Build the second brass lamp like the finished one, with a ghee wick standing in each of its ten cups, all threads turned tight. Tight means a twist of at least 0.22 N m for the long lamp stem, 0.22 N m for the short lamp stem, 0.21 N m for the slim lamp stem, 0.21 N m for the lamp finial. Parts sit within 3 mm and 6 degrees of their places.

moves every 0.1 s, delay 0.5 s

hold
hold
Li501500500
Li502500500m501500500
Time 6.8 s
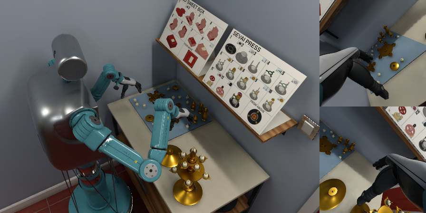C546 R525762469500600500589500546096t515488623i521606624m504606625e487750397 L455781549500600500411500454096t515512623i523394624m506394625e388787542

Li502500500m502500500
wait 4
L501502500i500502501
L506510501t500495501i500509501m500506500e494500506
L512521501t500489501i500514501m500512500e489500514
L519533502t500492501m500512500e486498523
L524541503t500494500i501503500m500505500e488496526
L526545504t500495500i501500500m500504500e492497516
L527547503t500494501i500503500e497500503
L528547503t500498500i500501500e502500498
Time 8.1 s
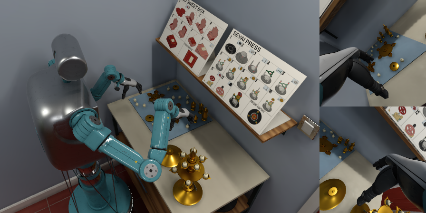C546 R525762469500600500589500546096t515488623i521606624m504606625e487750397 L458785549500600500411500454090t515507624i523404626m506400625e386787545

L528546503t500495500i500501500m500502500e506497506
L525541503t500501500i500499500m501500500e509496506
L521535503t500501500e509498501
L516525501e509497503
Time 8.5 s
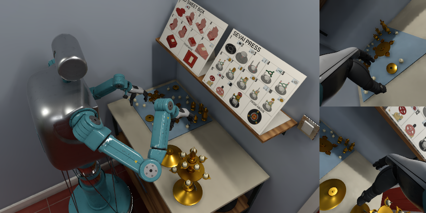C546 R525762469500600500589500546096t515488623i521606624m504606625e487750397 L469804550499600500411499454076t515499625i524409626m506408625e383786551

L510517500e507496508
L505508501e503497507
L502503501
hold
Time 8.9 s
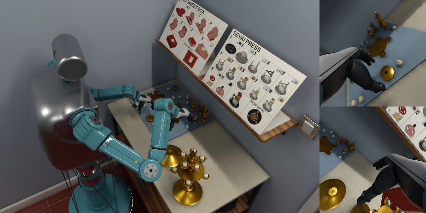C546 R525762469500600500589500546096t515488623i521606624m504606625e487750397 L479821551499600500411499454074t515497625i524409626m507408625e386785552

hold
L500508500
L500518499
L500522499
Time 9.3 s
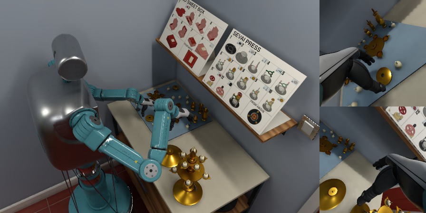C546 R525762469500600500589500546096t515488623i521606624m504606625e487750397 L482826551500600500411500454074t515498625i524409626m507408625e388784554

L500520499
L499515499
L499511500
L500508501
L500506500
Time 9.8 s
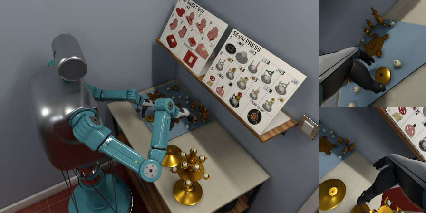C546 R525762469500600500589500546096t515488623i521606624m504606625e487750397 L482831551500600500411500454074t515498625i524409626m507408625e388785553

hold
L499504500m499499501
hold
Lm500498501
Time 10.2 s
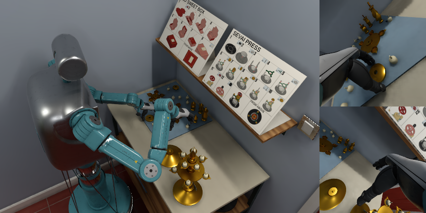C546 R525762469500600500589500546096t515488623i521606624m504606625e487750397 L482837551500600500411500454074t515498625i524409626m507408625e388785552

hold
Lt500497500i500504500m500505501
hold
L499504500t500497500i500504500m500505500
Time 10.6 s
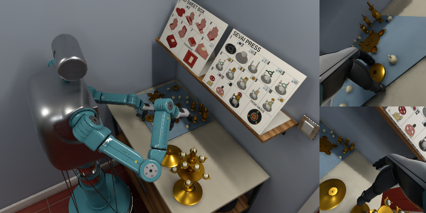C546 R525762469500600500589500546096t515488623i521606624m504606625e487750397 L482837551501600501411501454074t515498625i524409626m506409625e388785552

Lt500496500i500504500m500505500
Lt500501500i500504500m500505500
Li500504500m500505500
Li500504500m500505500
Li500505500m500505500
Lm500505501
Li500505500
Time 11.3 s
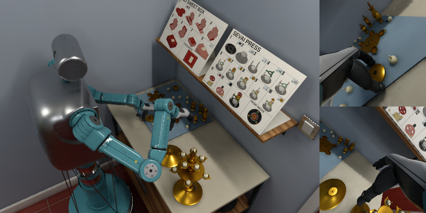C546 R525762469500600500589500546096t515488623i521606624m504606625e487750397 L482837551501600501411501454067t515496625i524415625m506413625e388785552

Li500505500m500505500
Li500505500
Lt500501500i500505500
Lm500505500
Li500505500m500505500
Li500505500m500501500
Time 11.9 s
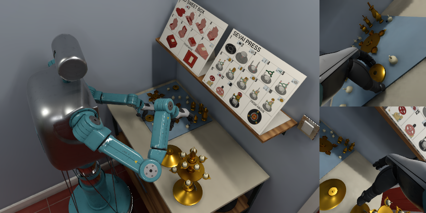C546 R525762469500600500589500546096t515488623i521606624m504606625e487750397 L482837551501600501411501454064t515496625i524420626m506416625e388785552

Li500505500m500499500
Li500506500
hold
hold
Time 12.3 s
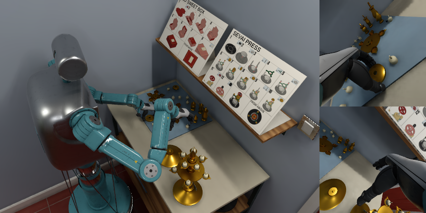C546 R525762469500600500589500546096t515488623i521606624m504606625e487750397 L483837551501600500411501454060t515497625i524421626m506422625e388785552

Li499502499
Lt500495500i499504499m500503500
Lt500489500i499507499m500505499
Lt501485500i499509499m500507499
R498497502500498500500 L498502500
R495493506500494500500 L499500500
R491487510500490500500 L499497501t501486499i499508499m500506499
R487481514500487500500 L499493501t500486499i499509499
R485477516500484500500 L499485499500501500500m500507499
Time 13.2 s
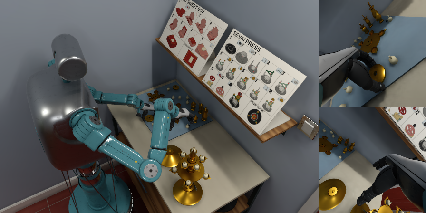C546 R525762469500600500589500546096t515488623i521606624m504606625e487750397 L482837551501600500411501454057t515495625i524423625m506423625e388785552

R484476517500482500500 L499476496500503500500
R484478516500483500500 L497466491500506500500
R486481514500486501500 L494458486500510500500
R489485510500489501500e507487506 L491455482500513501500e499494515
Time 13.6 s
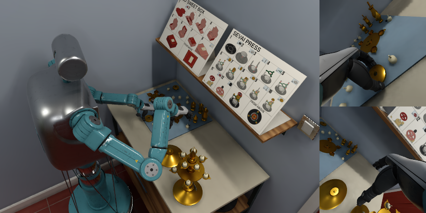C546 R522758472500600500583500555096t515488623i521606624m504606625e489748399 L482837551500600500411500454053t515493625i524425625m506425625e387785552

R493489507500492500500e506486500 L489454479500515501500
R496494504500496500500e503491499 L489454477500516500500
R498498502e501497500 L489454477500517500500
L490454478500517501500
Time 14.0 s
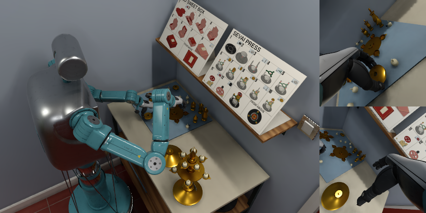C546 R515748479501600500567500574096t515488623i521606624m504606625e493744405 L481825549501600500409501459053t515493625i524426625m506425625e386784555

L489454478499516501500
L490454477499516501500
L490454477500516501500
L490457479500515500500
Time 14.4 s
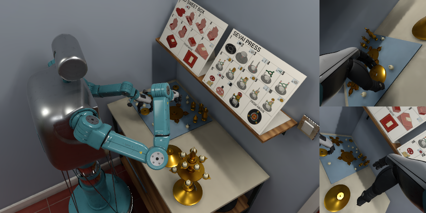C546 R512744482500600500560500580096t515488623i521606624m504606625e494740406 L476806540501600500402501481053t515493625i524426625m506425625e388781561

L491462482500513500500
L493471486500511501500e521488504
L496479490499508501500e516486509
L498488494e510489510
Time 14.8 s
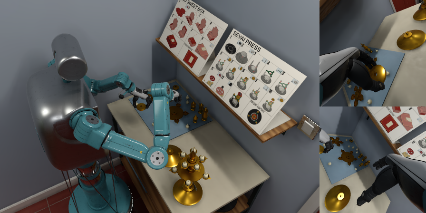C546 R512744482500600500560500580096t515488623i521606624m504606625e494740406 L471787530500600500400500504053t515493625i524426625m506426625e396777563

L499494498500501500500
hold
hold
L500500500
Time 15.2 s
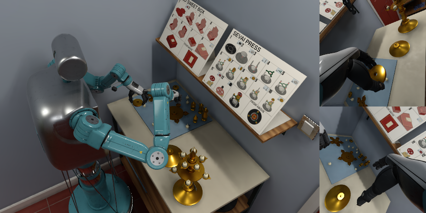C546 R512744482500600500560500580096t515488623i521606624m504606625e494740406 L468773523500600500403500522053t515493625i524426625m506426625e405772565

hold
B500500494
B501500484
B501500473
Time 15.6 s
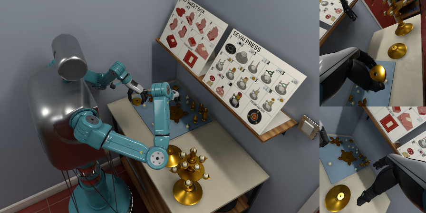C546 R512744482500600500560500580096t515488623i521606624m504606625e494740406 L467770522500600500403500524053t515493625i524426625m506425625e406771566

B502501463
B502501454
B503501445
B503500438
B503500432
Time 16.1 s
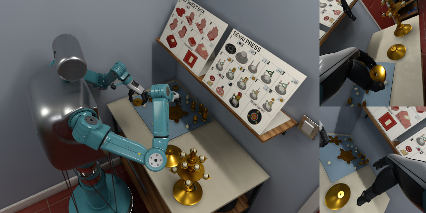C546 R513744476500600500564500577096t515488623i521606624m504606625e491740401 L470771519500600500404500529053t515493625i524426625m506425625e410771565

B503501428
B504501425
B504501424
B503501425
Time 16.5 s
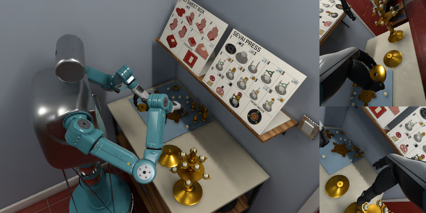C546 R513744456500600500576500565096t515488623i521606624m504606625e479740386 L478771505500600500410500544053t515493625i524426625m506425625e427771561

B503501427
B503500430
B503500436
B503501443
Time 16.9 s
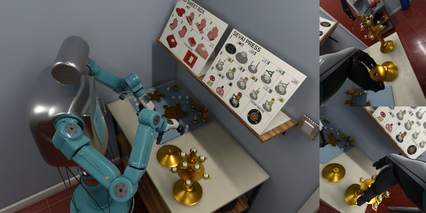C546 R507744429500600500589500546096t515488623i521606624m504606625e458740368 L484771485500600500423500564053t515493625i524426625m506425625e448771550

B503501450
B502501459
B501500469
B501500479
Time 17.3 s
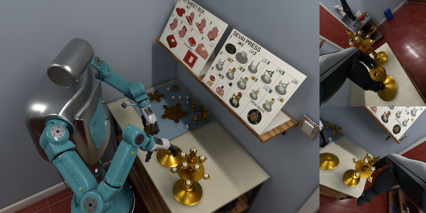C546 R496744404500600500597500526096t515488623i521606624m504606625e435740356 L486771464500600500439500579053t515493625i524426625m506425625e464771536

Lt501485500m500507498 B501500490
hold
hold
hold
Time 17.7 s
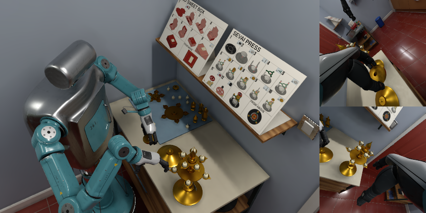C546 R487744391500600500599500513096t515488623i521606624m504606625e420740351 L485771452500600500450500586053t515493625i524426625m506425625e473771526

hold
hold
hold
R500502500 L500502500
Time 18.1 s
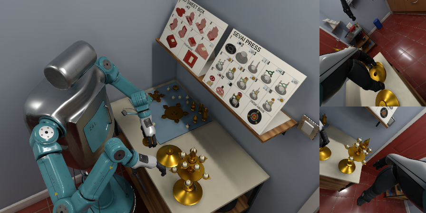C546 R486744390500600500599500511096t515488623i521606624m504606625e418740351 L485771450500600500451500587053t515493625i524426625m506426625e474771525

R500508500e501508499 L500507500e502507500
R500516500e502516498 L500514500e505514500
R501522500e503522498 L501520500e505520499
R501525499e501524498 L501525500e503523501
R500526499e501524497 L500526500e502524502
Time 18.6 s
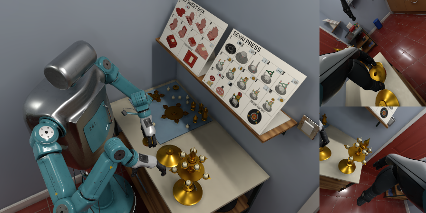C546 R486744390500600500599500511096t515488623i521606624m504606625e418740351 L484771450500600500451500587053t515493625i524426625m506426625e474771525

R500524500e502523497 L500523500e504523500
R500523500e503523498 L500521499500500501500e504523498
R500522500500500501500e503522498 L500521500e504522498
R500520500e504520498 L500519500e505521498
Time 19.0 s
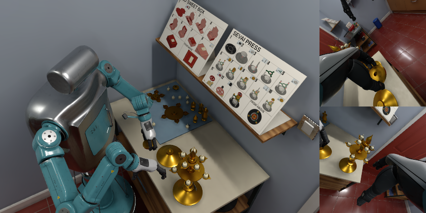C546 R486753390500600500599500511096t515488623i521606624m504606625e418749350 L485780450500600500451500587053t515493625i524426625m506426625e475779525

R500519500e504520497 L500519500e505521497
R500521500e503521497 L500520500e505522498
R500520500e503521497 L500520500e505522497
R500520500e503521497 L500520500e505522497
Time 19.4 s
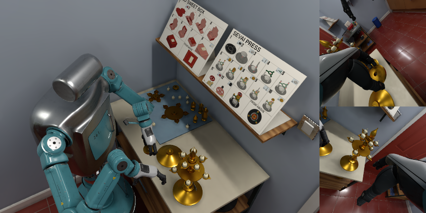C546 R486763389499600500599501511096t515488623i521606624m504606625e419759349 L485790450499600500451499587053t515493625i524426625m506426625e476789525

R500520500e503521497 L499519500e505522497
R499519500e503520496 L499518500e506521497
R499515501500500499500e505518496 L500515500500500499500e508520494
R499509501e506513497 L500509500e508515492
